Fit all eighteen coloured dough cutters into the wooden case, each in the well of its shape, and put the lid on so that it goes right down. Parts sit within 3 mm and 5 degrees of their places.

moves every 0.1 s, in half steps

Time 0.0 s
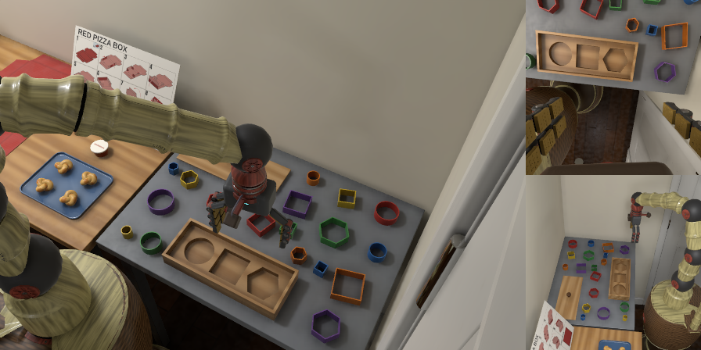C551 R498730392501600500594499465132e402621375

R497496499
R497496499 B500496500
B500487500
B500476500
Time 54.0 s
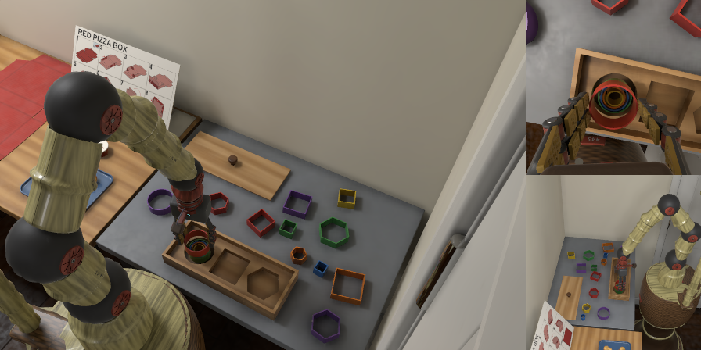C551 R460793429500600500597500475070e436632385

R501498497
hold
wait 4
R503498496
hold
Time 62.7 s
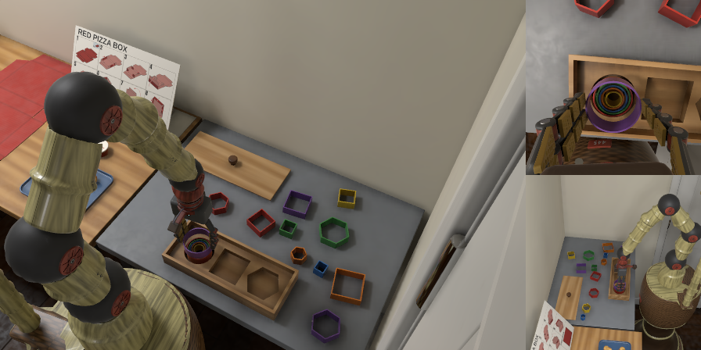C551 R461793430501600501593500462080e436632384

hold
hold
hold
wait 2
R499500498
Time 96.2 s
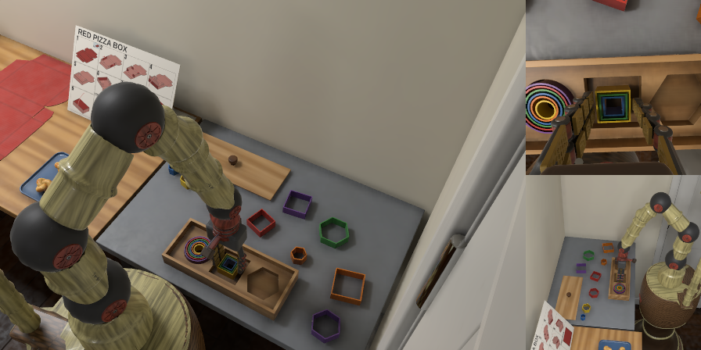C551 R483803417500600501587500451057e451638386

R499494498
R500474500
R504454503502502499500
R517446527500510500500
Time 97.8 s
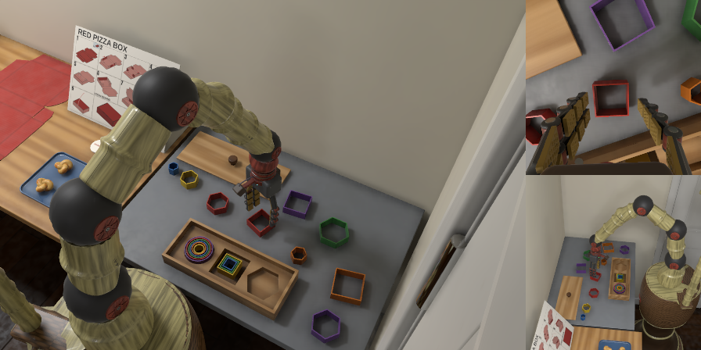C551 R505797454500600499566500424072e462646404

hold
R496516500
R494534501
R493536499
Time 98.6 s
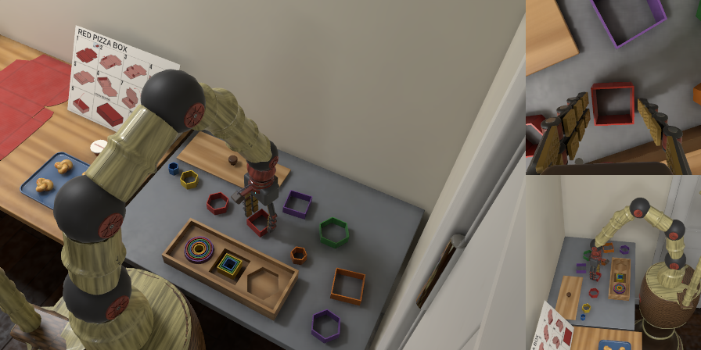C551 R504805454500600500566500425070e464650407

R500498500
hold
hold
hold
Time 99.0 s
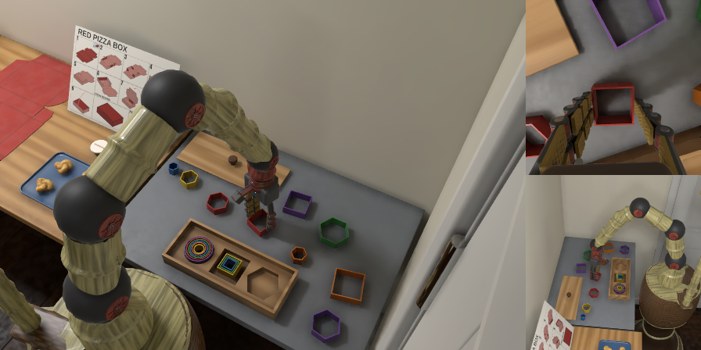C551 R504805454500600500566500425059e464650407

hold
R499474498
R497446495
R488422482500496500500
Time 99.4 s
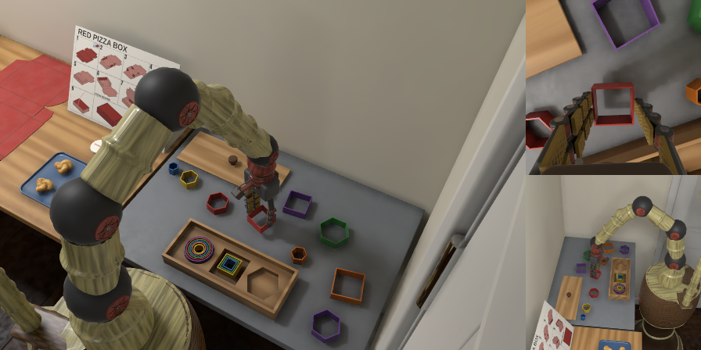C551 R504798453501600501566500425059e462647404

R475418459498490501500
R462438436500482500500
R452464417500478500500
R446486406498474501500
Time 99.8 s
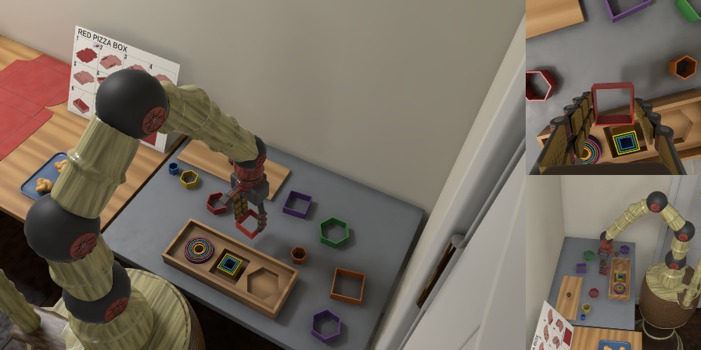C551 R494787436501600501577500436059e450635388

R446496406498474501500
R445502409498474501500
R448506414500476500500
R461514433500484500500
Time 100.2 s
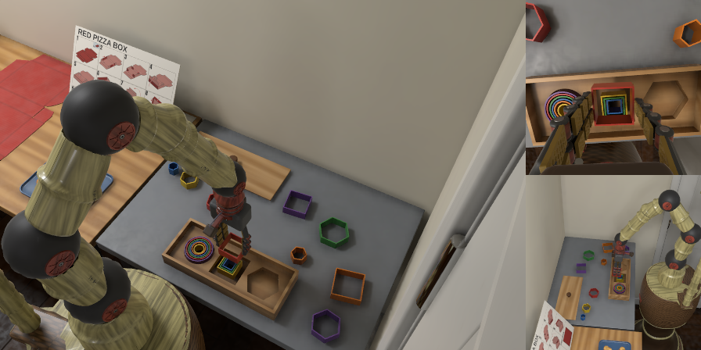C551 R485788420501600502586500449059e444632379

R476524456498492501500
R489522481
R497514495
R499506498
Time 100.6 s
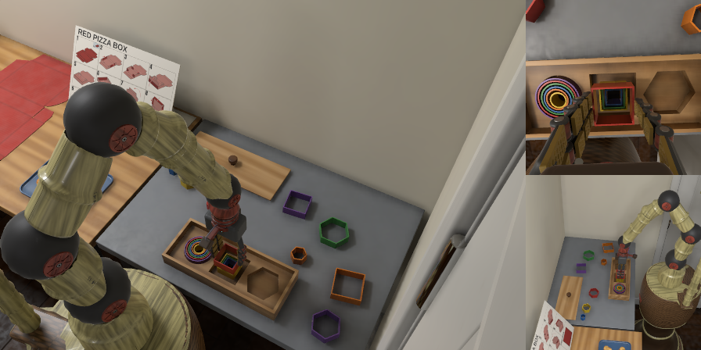C551 R483793417501600501587500451059e444633379

hold
R498498496
hold
hold
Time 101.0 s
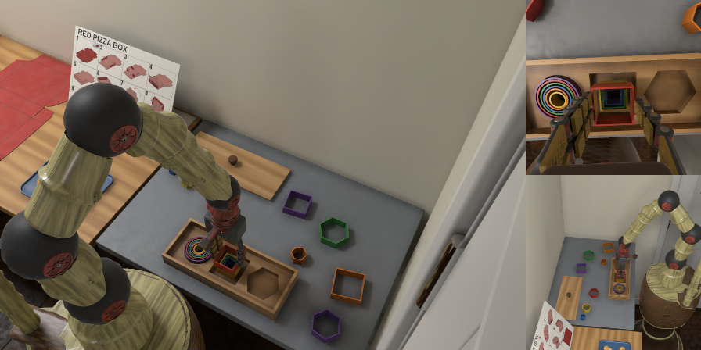C551 R482793417501600501587500451059e444633379

hold
hold
hold
R501500497
R501504497
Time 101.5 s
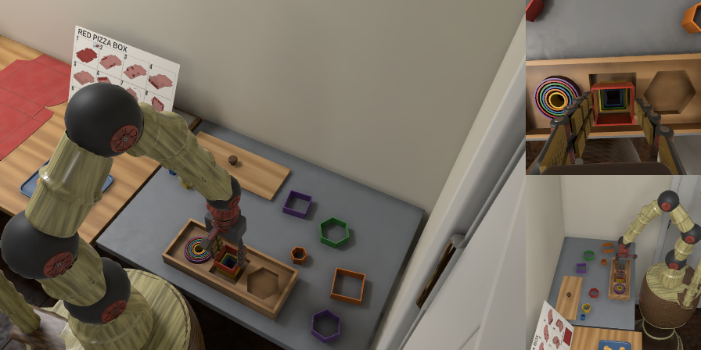C551 R483793417501600501587500451059e445633380

R499506498
R499508498
R499508498
R499508498
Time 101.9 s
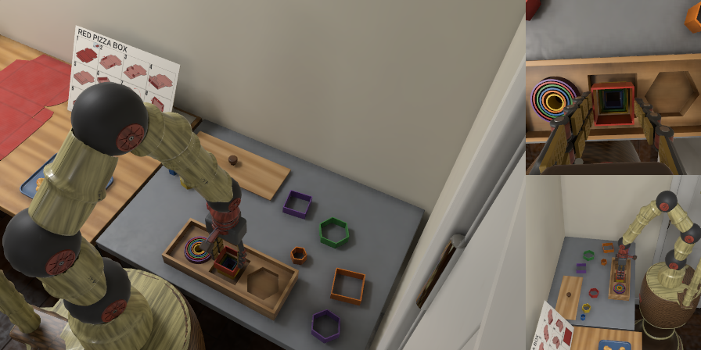C551 R483795417501600501587500451059e446634381

R499508498
R498510496
R498510496
R499508498
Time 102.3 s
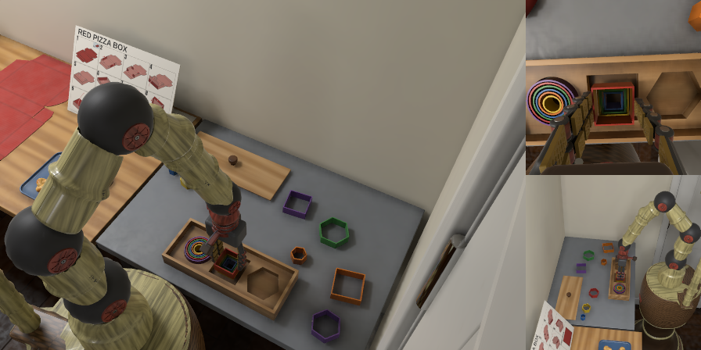C551 R483798417501600501587500451059e448636383

R500508500
R499508498
R499508498
R499508498
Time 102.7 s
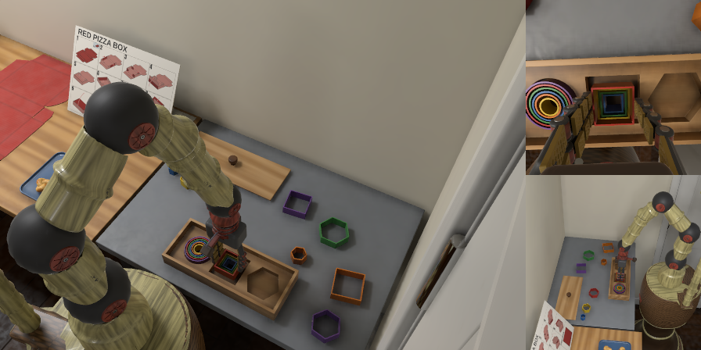C551 R483801417501600501587500451059e449637384

R499508498
R499508498
R501506497
hold
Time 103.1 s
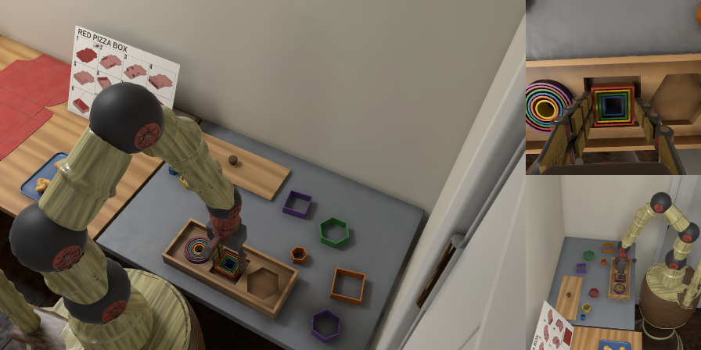C551 R483803417501600501587500451059e451638386

R499498498
hold
hold
R499498498500500500510
R499498498500500500508
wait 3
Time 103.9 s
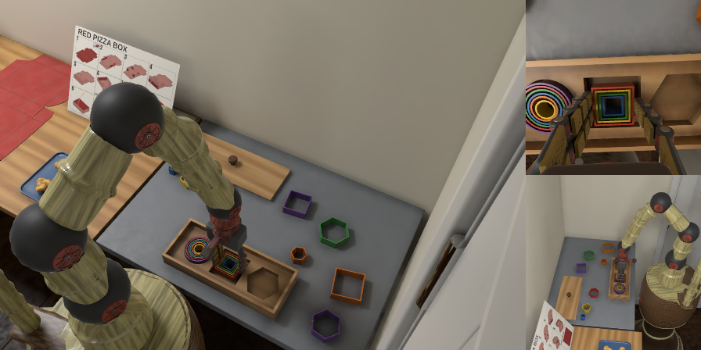C551 R483803417501600501587500451062e451638386

hold
R499494498
R499476498
R503456501
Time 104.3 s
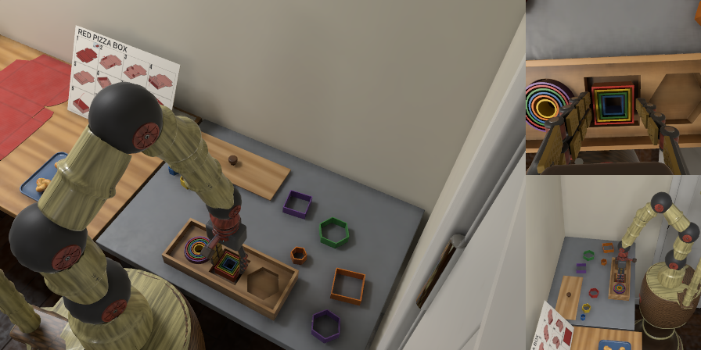C551 R483801417501600501587500451067e450637384

R522446522
R544450547500496500515
R561468565
R570486573498494501500
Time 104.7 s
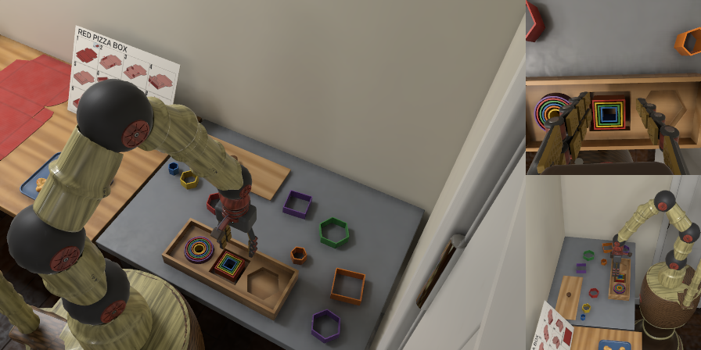C551 R491791425501600501588500453067e449635384

R570496573500494500500
R570496573500494500500
R566496571502494499500
R567496572502494499500
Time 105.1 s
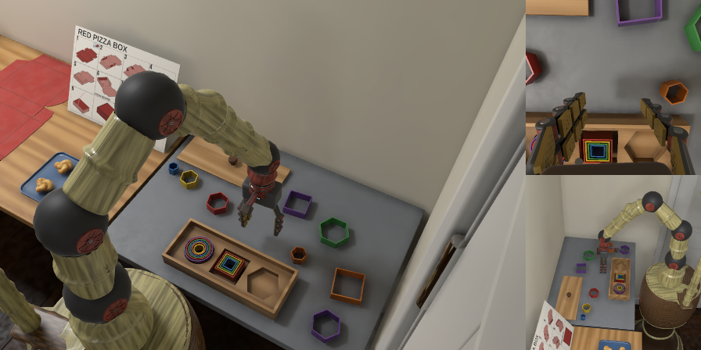C551 R506791442500600500590500457083e459640395

R567498572502496499500
R570496573502496499500
R568498574502494499500
R567498572501494497500
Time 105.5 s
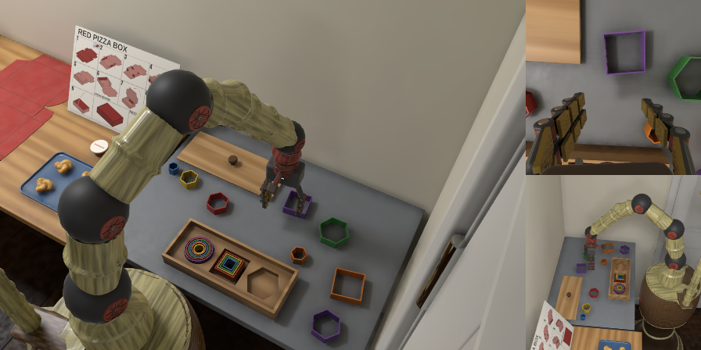C551 R521791458499600500592501460082e469648404

R562506566501496497500
R552512558502496499500
R535522538502498499500
R515526515
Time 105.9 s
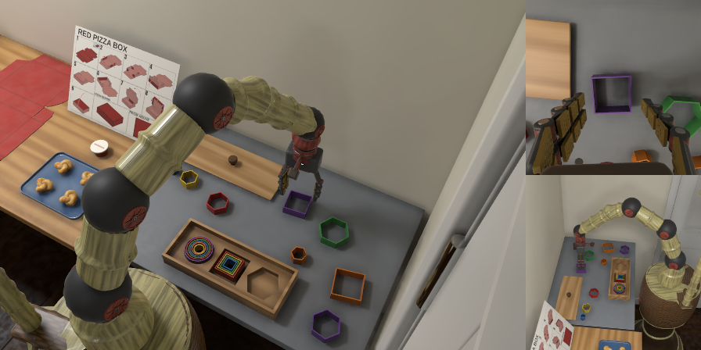C551 R533794470499600499593501463082e477657413

R501516502
hold
hold
hold
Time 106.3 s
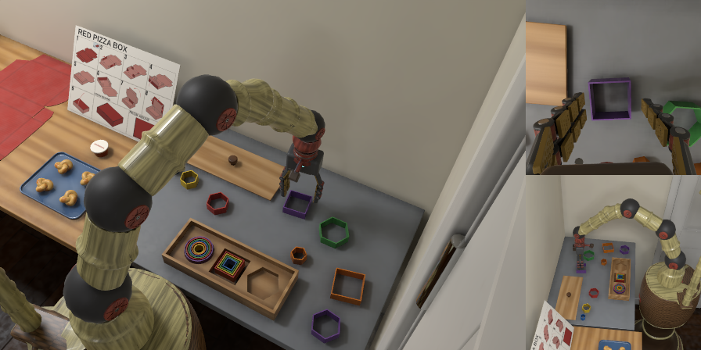C551 R533797470500600500593500463082e477658414

hold
hold
R492516498
R486532496
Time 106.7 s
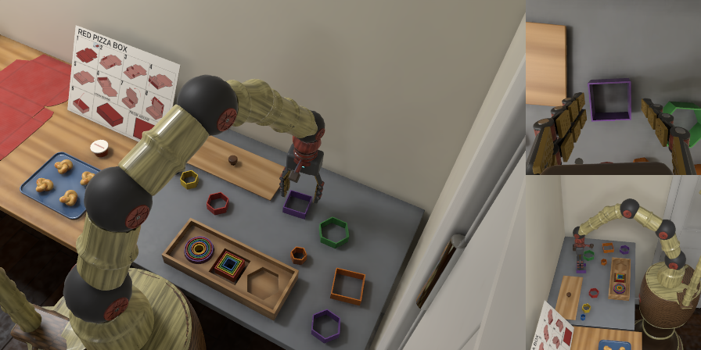C551 R533798471500600500593500463082e478659414

R489536497
R497526499500500500482
R497514499
R496504497
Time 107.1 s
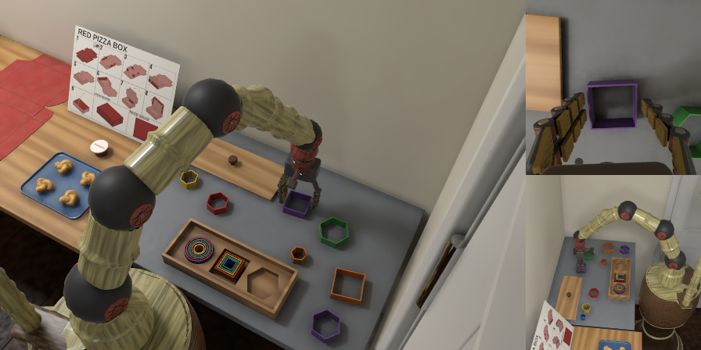C551 R532805470499600500593500463082e479663416

hold
hold
hold
hold
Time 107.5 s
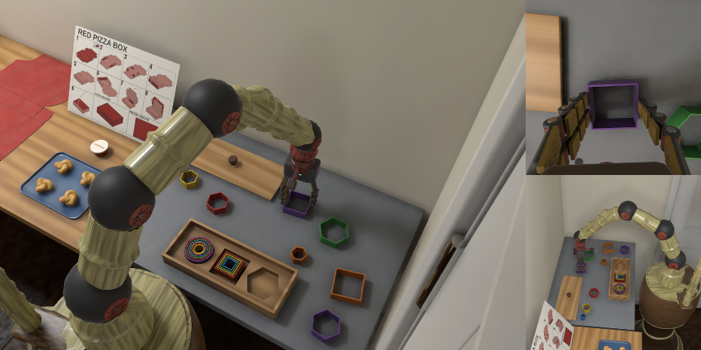C551 R532805470500600500593500463069e479662416

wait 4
R497496499
hold
hold
R497472499
R494448497
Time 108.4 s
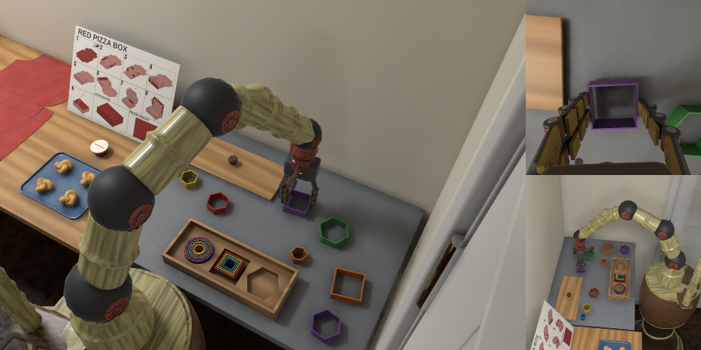C551 R532802470500600500593500463069e479661415

R486424487
R473420472500502500500
R455436452500504500500
R438464434498506501500
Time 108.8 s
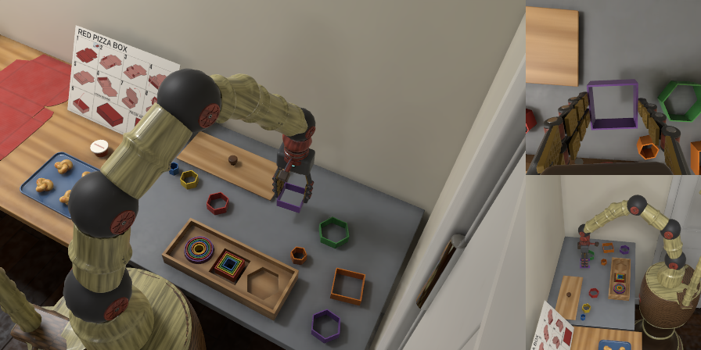C551 R525788463500600501592500461069e471650407

R431484424498506501500
R428492423498506501500
R428498423498506501500
R428498423498506501500
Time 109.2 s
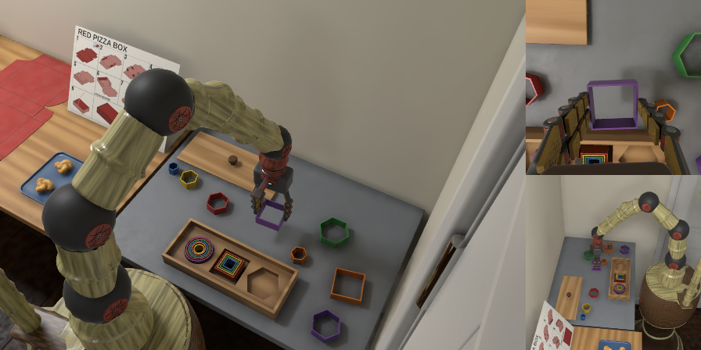C551 R510787447501600501590500457069e461641397

R430496422500506500500
R430496422501506502500
R430496422499506503500
R430498422498506501500
